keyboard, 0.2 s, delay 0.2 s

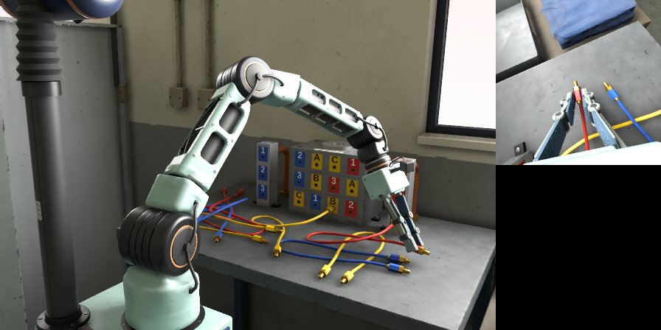R 386 422 1032, 37 86 -35, -69 0 -72, 17. Base. Camera 474, 0 23 97, 100 0 0

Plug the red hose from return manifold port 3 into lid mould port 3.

> a11 r18 w15 q8 x17
